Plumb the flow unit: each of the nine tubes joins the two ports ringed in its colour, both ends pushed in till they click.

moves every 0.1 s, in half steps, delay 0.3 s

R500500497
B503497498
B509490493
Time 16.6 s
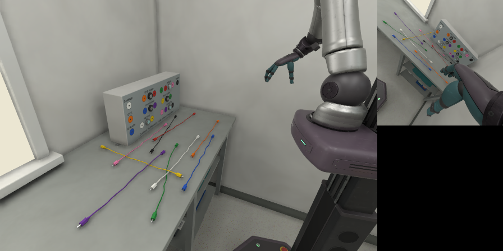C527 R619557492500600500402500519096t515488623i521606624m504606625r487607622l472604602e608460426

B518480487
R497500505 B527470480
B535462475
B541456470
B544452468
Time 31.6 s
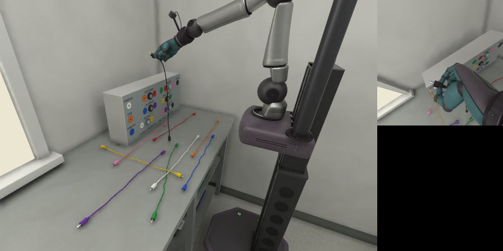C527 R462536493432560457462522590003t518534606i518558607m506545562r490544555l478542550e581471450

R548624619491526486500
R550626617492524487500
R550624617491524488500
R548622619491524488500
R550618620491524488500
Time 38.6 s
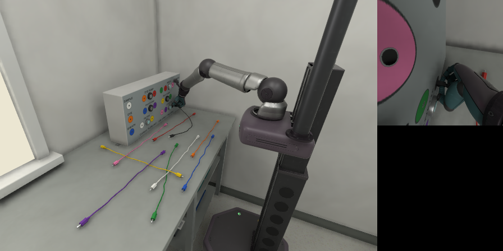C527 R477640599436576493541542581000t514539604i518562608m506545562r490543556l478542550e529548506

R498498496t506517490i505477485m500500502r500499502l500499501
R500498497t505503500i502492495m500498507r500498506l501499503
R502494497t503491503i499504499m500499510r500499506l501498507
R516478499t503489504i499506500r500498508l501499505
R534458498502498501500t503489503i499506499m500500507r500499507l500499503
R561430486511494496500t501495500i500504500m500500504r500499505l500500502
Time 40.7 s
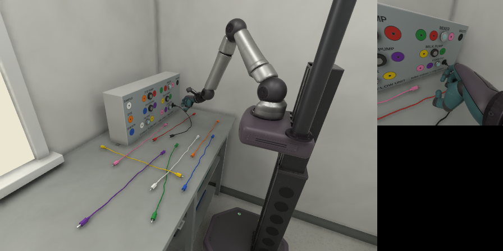C527 R496622542450587503470479593014t517527607i517567608m506544574r490540566l478539559e560502505

R462600434486484489500
R470580457
R484548478
R494524491
hold
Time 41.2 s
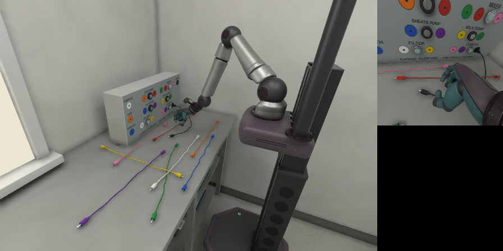C527 R489640517463590475442499581014t517527607i517567608m506544574r490540566l478539559e554512510

hold
hold
hold
hold
hold
hold
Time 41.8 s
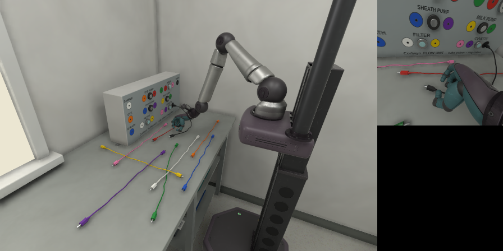C527 R487646515464590474441500581014t517527607i517567608m506544574r490540566l478539559e550517511

R502500501
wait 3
R495514494500498500500
R488530489501496498500
R482546484
R479550484501496498500
R482548484
R485540486
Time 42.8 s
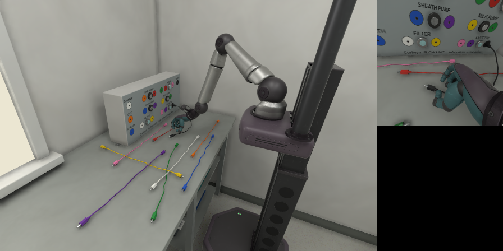C527 R486648514464590474441500580014t517527607i517567608m506544574r490540566l478539559e548519511

R492526491
hold
hold
hold
Rt500504501i500495501
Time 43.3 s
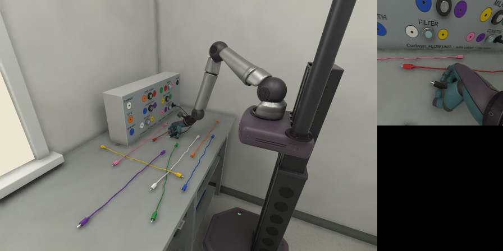C527 R482657512466590474439500579013t518527606i517567607m506544574r490540566l478539559e542528511

hold
hold
Rt499503500i500495500
Ri500495500
Rt499498500i501495500
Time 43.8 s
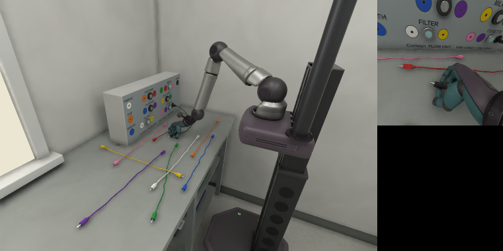C527 R482657512465590474439500579010t518529606i518564608m506544574r490540566l478539559e542528511

Rt500504498i501495498
R504506495t501517492i503485491m500500498r500500498l501500498
Rt503527485i505477483m500500497r500500497
Rt503529482i505475481m500500497r500500497l501500497
Rm500500497r500500497
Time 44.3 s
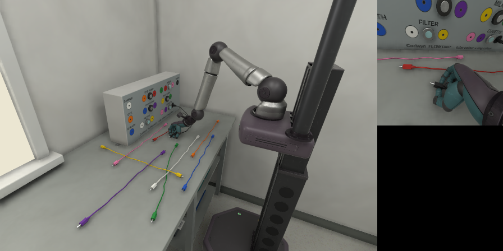C527 R482657512465590474439500580006t518530606i519559607m506543574r490540566l478539559e542528511

Rm500500497r500500497l500500498
Rm500500497r500500497l500500498
Rm500500497r500500497l500501498
hold
Rm500500497r500501497l500501498
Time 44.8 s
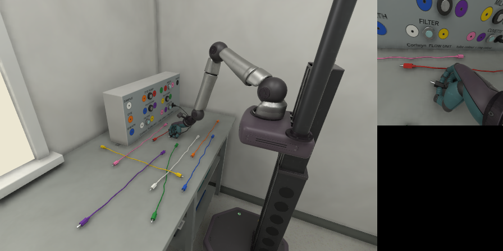C527 R482658511466590474439500579002t519534605i519558606m506544569r490540562l479540556e542528511

hold
hold
Rm500501498r499501499l500501499
hold
hold
Rr500501499l500500499
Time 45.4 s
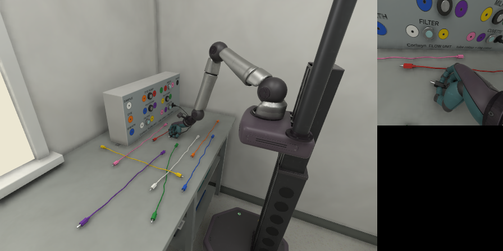C527 R482658511466590474439500579002t519535605i519558607m506544563r490541557l478541552e542528511

R502502501
R503486512
R508464529
R513428552497500500500t503526482r500501499
R520398573494502498500t503522485i505478484m500501499l500501499
R526378589489508494500t502518489i504481488m500501498r500501498
R527370598481516488500t501514492i503485491m500501498l500501499
R527368600474524485500t501512493i503487493m500500499r499501499
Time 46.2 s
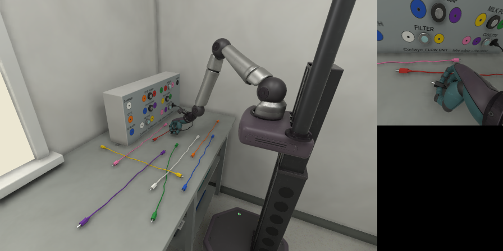C527 R483651517466590473439501579002t518535606i519558607m506545563r490542556l478542551e546524512

R527368600465532484500m500500501r500501500
R530368600464536485500t501514492i503486492r500500501l501499501
R530368600464540488500t501515491
R530368600469540492500t501516490i503485491
R529370602474542495500t502519488i504482489
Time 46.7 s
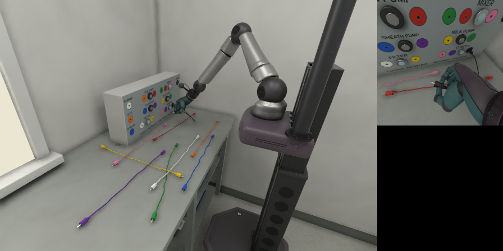C527 R488624537468587463453519586003t518534606i518558607m506546561r490543554l478543550e568506512

R531378608481544498500t501516491i503485491
R532390617486548502500t501513493i502487493
R533410630496554505500t501514492
R534432641508558506500t502513493
R534456648522562504500t503514492i500486492m500499501
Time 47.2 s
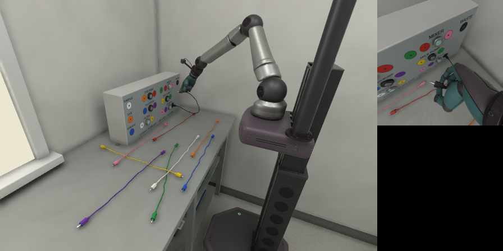C527 R494597559459581457482539590003t518534606i519558607m506546562r490543555l478542550e578497508

R534476651534562501500
R527500648546558495500t504517490i501484490
R516520639554554491500t503520487i504481487
R491546616548542489500t504523484i505479485
R468568589537528490500t504525482i506477483
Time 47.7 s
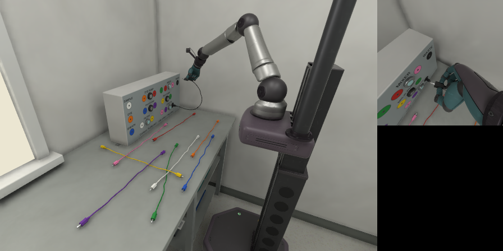C527 R501586591444582487521529593003t517534606i518558607m506545563r490543555l478542550e572496505

R457576558525514494500t504527480i506475480
R459574534
R472552517
Rt504525482i506475481
Rt503522485i505478484m500501499
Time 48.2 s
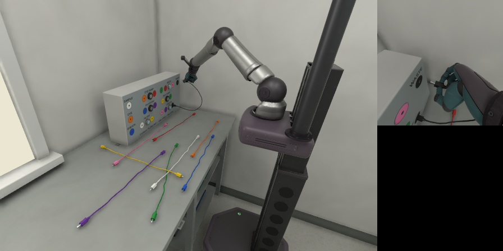C527 R498597614451584522544502590002t518535605i518558607m506545563r490543555l478542550e546511504

Rt502518489i504481488m500501498r499501498l500501499
Rt502514492i503485491
Rt502512493i503487492r500501499
Rr500500501l500499501
hold
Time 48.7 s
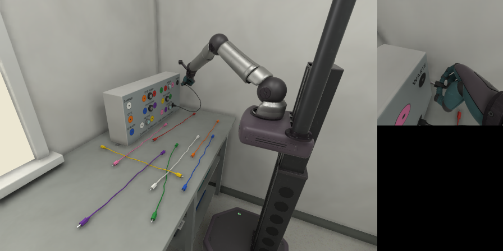C527 R495602615451584524544500590002t518535606i519558607m506546562r490543555l478543550e540519505

Ri502487493m500499501
hold
hold
hold
hold
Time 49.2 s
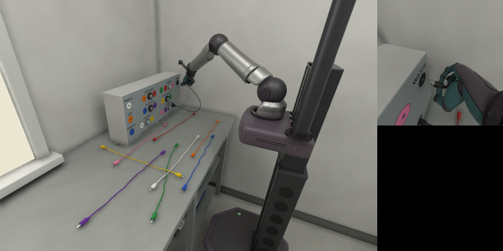C527 R495602615451584524544500590003t518534606i524557607m506545561r490543555l477542550e540519505

hold
Rt505513493i494489493m500500501l501500500
hold
hold
hold
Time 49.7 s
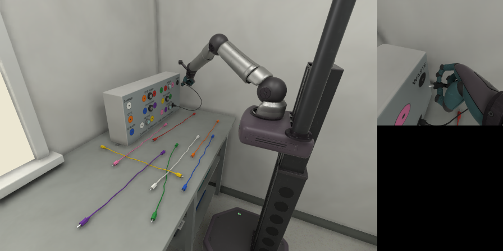C527 R495602615451584524544500590001t516535606i527556607m506545562r490543555l477542550e540519505

Rt502513492i502488494
hold
hold
hold
hold
